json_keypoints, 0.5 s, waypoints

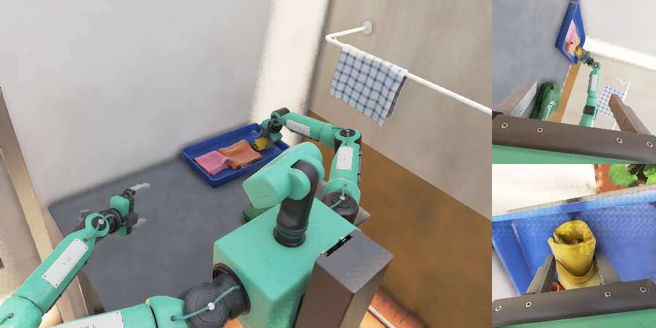R 732 -619 35, 41 -2 -91, -91 3 -41, 55. L 490 156 251, 33 -89 -31, 15 -27 95, 110. Base. Camera -314 552 1100, 55 -57 -61, -66 -74 9
{"right": {"points": [683.4, -617.0, 144.5, 766.4, -620.2, 50.1, 698.1, -617.6, 19.7]}, "left": {"points": [450.8, 263.4, 288.6, 500.2, 138.6, 313.1, 480.3, 174.2, 189.7]}, "base": [0.0, 0.0, 0.000]}

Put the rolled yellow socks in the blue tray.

{"right": {"points": [681.9, -617.3, 149.0, 777.1, -620.9, 60.0, 684.2, -617.4, 18.7]}, "left": {"points": [450.8, 263.4, 288.6, 500.2, 138.5, 313.2, 480.3, 174.1, 189.7]}, "base": [0.1, 0.1, 0.000]}
